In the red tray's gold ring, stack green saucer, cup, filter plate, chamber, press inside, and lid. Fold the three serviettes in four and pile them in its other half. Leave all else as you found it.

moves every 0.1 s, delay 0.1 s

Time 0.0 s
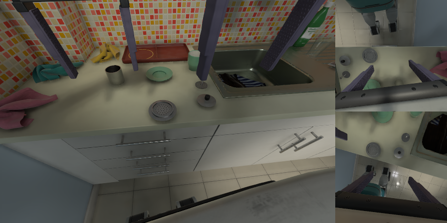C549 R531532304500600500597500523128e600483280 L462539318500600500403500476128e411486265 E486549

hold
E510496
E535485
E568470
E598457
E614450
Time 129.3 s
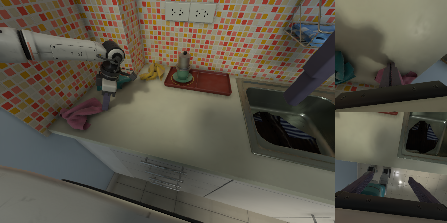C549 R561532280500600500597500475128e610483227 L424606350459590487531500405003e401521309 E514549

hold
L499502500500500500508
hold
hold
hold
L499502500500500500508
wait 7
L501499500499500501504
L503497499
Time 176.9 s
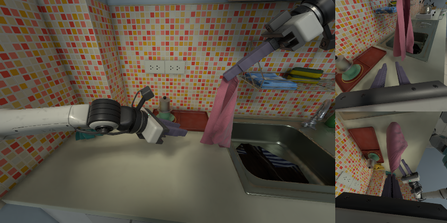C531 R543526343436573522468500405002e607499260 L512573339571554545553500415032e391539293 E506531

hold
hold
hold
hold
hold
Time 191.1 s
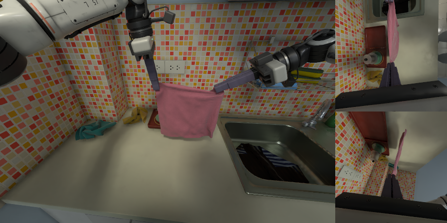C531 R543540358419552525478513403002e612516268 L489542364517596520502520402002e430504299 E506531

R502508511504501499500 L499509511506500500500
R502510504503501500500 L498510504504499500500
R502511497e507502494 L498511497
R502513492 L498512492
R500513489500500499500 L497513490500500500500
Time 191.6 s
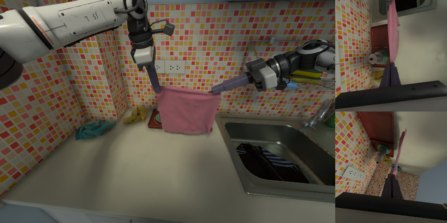C531 R543545363419550530477519405002e611519269 L489547369518594529502529404002e425507299 E506531

R501514489 L497514490
R501514488 L497514489
R501515487 L498514487
R500514485499500500500 L497514485499500500500e486500496
R500514484 L497515484
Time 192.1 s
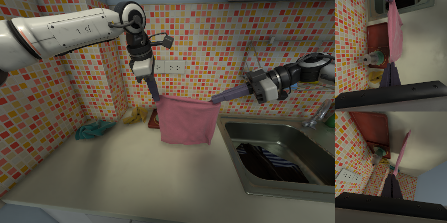C531 R543553357419551530477520405002e617521264 L488554363518594529502529404002e418509299 E506531

R500515483499500500500 L497514483498500500500
R500515483 L497515483
R500515483498500499500 L497515483
R500515482 L497515483
R500515482 L497515483498500500500
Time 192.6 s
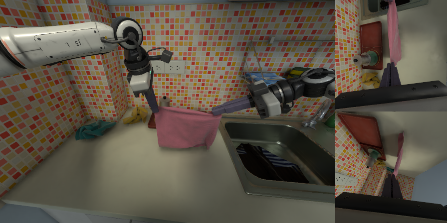C531 R542561348419551528478518404002e622524258 L487562354518594528502528404002e411510297 E506531

R500515482499500500500 L497515483
R500514483e506502490 L497515483
R500514483498500500500 L497514483499499501500
R500514483 L497514482
R500515483 L497515483498500500500
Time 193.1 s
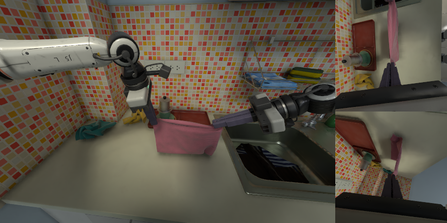C531 R541568339419551528477516404002e626526252 L487570344518595526502526403002e406512296 E506531

R499515482499500499500 L497514483498500500500
R499514482498500499500 L497514482
R500514482498500500500 L497514482498500500500
R500514481 L497513482
R499513481498500500500 L497513481498500501500
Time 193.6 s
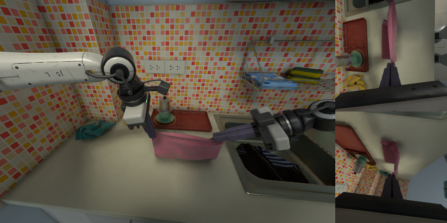C531 R540576329419552526477514404002e629530246 L486578335518595524502524403002e402515295 E506531

R500513481 L497513481498499501500e495500497
R500513482498500500500 L497513481e495500497
R499513481 L497513481498500500500e495502498
R499513481498500499500 L497514481
R499513482 L497514481498500500500
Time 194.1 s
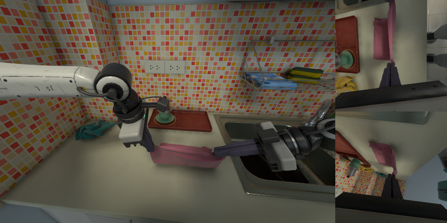C531 R539583319418552525477511403002e632533239 L485585325518596521502521402002e400516294 E506531

R500513481498500500500 L497513481498500501500
R499513481498500500500 L497513481497500501500
R499513482498500500500 L497513481
R499513481498500500500 L497513482498500500500
R499513481498500500500 L497513481498500500500
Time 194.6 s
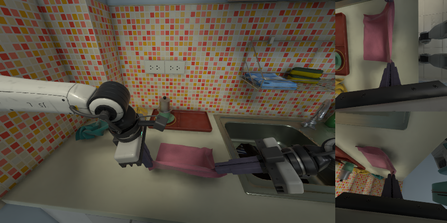C531 R538590309418553524477508403002e634536233 L483592315517597518502518402002e398518294 E506531

R500512482 L497513481
R500511484498500499500 L497511483498500501500
R499510486 L498510486
R500507489 L498508490
R500504493499500500500e502507494 L498505493499499500500
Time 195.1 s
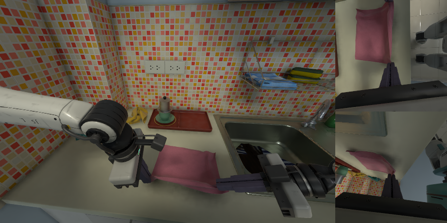C531 R537597300418553522477505403002e635539228 L483598306517597515501515401002e397520294 E506531

R501502497 L498502496e498497498
R501501499
L499500499
hold
E499502
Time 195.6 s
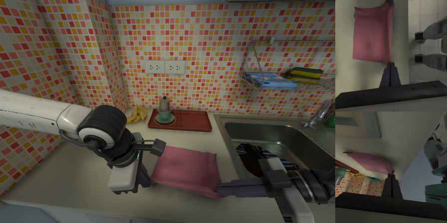C531 R537598299418553522477505403002e635541226 L482599304517597515502515401002e397519294 E506531

E494518
E486543
E479563
E478564
E485545
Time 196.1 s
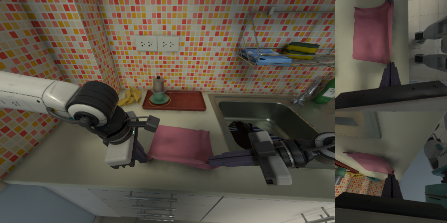C542 R532594302417553517483505402002e635537236 L478596305516597516508515401002e394516289 E502542

hold
hold
hold
hold
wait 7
R501499502 L499499502499500500500
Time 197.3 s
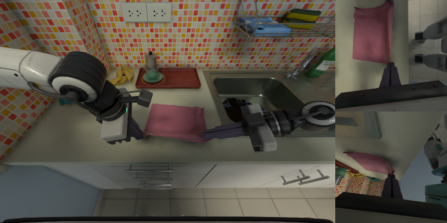C549 R530592305416553513487505401002e635535243 L475594305515597517512515402002e391514286 E500549

R502497504 L500497504
R502495507499500500500 L500495508498500500500
R502493510 L500493512497500500500
R503491513498500499500 L500491516497500500500
R503489515 L501490517497500501500
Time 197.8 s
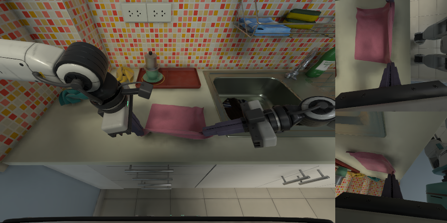C549 R530590308416553513487504401002e634534245 L475592309516598514512512401002e392514287 E500549

R503489516498500500500 L501490518496500501500
R504490516498500500500 L501490518496500500500
R503493516498501500500 L501492519496500500500
R503495517498502500500 L501495519496501500500
R504498518497502500500 L502498520496501500500
